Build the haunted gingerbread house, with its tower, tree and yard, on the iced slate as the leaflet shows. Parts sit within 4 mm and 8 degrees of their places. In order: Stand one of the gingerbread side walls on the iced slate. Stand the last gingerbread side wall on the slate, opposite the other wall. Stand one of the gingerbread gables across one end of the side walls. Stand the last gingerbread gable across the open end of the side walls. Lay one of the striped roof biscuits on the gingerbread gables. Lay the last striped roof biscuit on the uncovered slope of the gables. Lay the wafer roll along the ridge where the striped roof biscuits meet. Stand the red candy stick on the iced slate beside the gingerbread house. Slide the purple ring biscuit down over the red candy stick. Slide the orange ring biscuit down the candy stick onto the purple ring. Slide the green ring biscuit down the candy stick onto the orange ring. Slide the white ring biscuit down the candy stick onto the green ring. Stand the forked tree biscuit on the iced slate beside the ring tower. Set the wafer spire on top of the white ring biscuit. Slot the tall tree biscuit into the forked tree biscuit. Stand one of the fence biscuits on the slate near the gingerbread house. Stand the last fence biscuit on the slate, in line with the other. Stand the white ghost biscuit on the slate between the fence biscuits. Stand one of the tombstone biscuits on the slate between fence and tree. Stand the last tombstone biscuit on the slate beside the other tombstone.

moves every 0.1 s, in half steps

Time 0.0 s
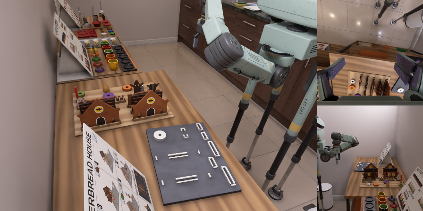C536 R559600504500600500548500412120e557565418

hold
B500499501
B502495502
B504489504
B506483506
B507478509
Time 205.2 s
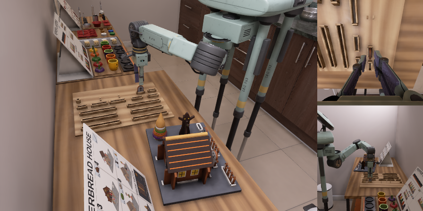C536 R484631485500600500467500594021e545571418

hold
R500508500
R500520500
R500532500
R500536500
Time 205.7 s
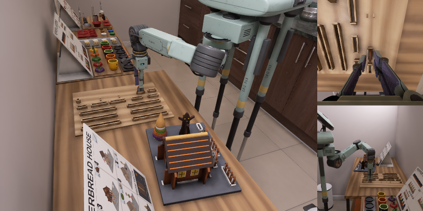C536 R484636485500600500467500594021e545573418

R500530500
R500518500
hold
hold
R500500500500500500487
hold
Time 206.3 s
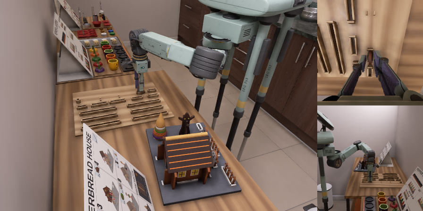C536 R484639485500600500467500594021e544574417

hold
hold
hold
hold
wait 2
R500482500
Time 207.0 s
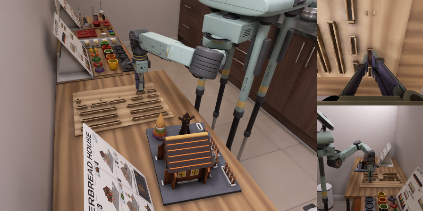C536 R484639485500600500467500594007e544574417

R501464498
R508448491
R516444484500502500500
R519460479500512500500
R520484478501522498500
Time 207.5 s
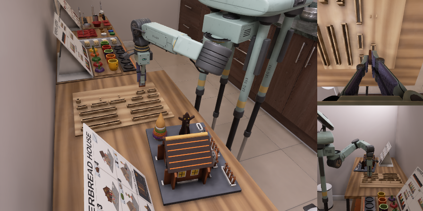C536 R487627482500600500470500595007e550571417

R530496470501530498500e536530479
R542500461500536500500
R546502454500538500500
R550502452500538500500
R551502450498538499500e575530483
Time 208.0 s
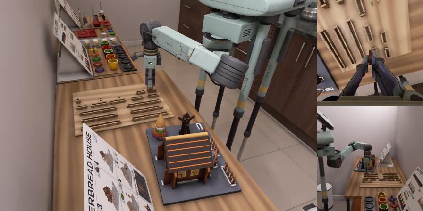C536 R498627471500600501503499600007e565580411

R549500451498536499500e579508494
R550500449499538497500e585500500
R551502450501538498500e589496508
R551502450500538500500e589500513
R549500451500536500500e584500516
